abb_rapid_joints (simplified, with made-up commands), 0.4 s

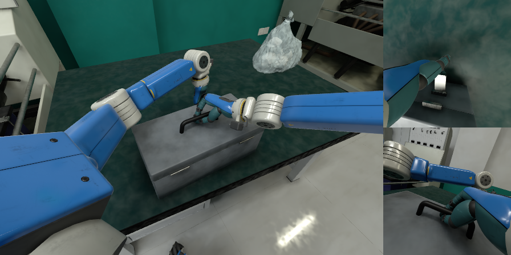R joints 98 32 -103 94 -115 -6 -115, 504 201 951, -21 57 -80, 54 75 39, 0, tips 15 41 122, 22 47 124, 5 45 120. L joints 57 41 -38 61 -106 93 -56, 682 200 857, 12 -75 -65, 18 -62 76, 0, tips 65 -95 79, 23 -80 105, 5 -84 111. Torso joints 550. Base. Camera 123 31 1342, 62 31 -72, 44 -90 0
T_ROB_R: MoveAbsJ [98.2,32.2,-103.1,94.5,-115.1,-5.5,-115.2], v10, fine, tool0;
T_ROB_R: g_MoveTo 0.0;
T_ROB_R: Set_thumb [14.5,41.3,122.5];
T_ROB_R: Set_index [21.6,46.9,124.4];
T_ROB_R: Set_middle [4.9,45.1,119.9];
T_ROB_L: MoveAbsJ [57.5,40.5,-37.6,60.5,-106.3,93.3,-55.6], v10, fine, tool0;
T_ROB_L: g_MoveTo 0.0;
T_ROB_L: Set_thumb [64.6,-95.4,79.4];
T_ROB_L: Set_index [23.2,-80.1,104.6];
T_ROB_L: Set_middle [5.0,-83.8,111.4];
Set_torso [550.1];
Set_base [0.0,0.0,0.0];

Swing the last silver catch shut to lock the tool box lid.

T_ROB_R: MoveAbsJ [99.0,30.5,-105.2,92.8,-115.0,-6.8,-113.9], v30, fine, tool0;
T_ROB_R: Set_thumb [18.8,65.5,110.7];
T_ROB_R: Set_index [18.7,31.0,116.1];
T_ROB_R: Set_middle [4.6,44.1,120.5];
T_ROB_L: MoveAbsJ [60.9,42.3,-36.8,61.3,-104.1,97.3,-54.4], v150, fine, tool0;
T_ROB_L: Set_thumb [64.9,-95.7,79.0];
T_ROB_L: Set_index [23.2,-80.6,104.3];
T_ROB_L: Set_middle [4.7,-83.8,111.4];
Set_base [-0.2,-0.1,0.0];
